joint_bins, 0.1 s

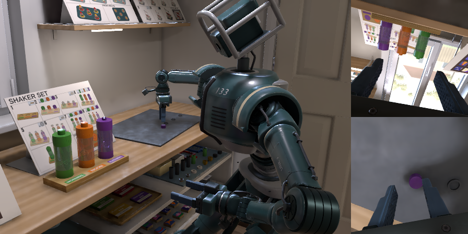R joints 97 128 -96 106 86 -91 -20, 148 -612 61, 0 1 -100, -4 -100 -1, 39. L joints 45 71 -124 140 -98 -53 -55, 254 108 52, 69 -72 1, 72 69 -1, 78. Torso joints 275. Base. Camera 530 1021 558, -26 -93 -28, -96 26 1

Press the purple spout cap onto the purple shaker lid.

131 128 125 127 125 127 127 90 127 127 128 126 127 127 129 182 130 128 128 128
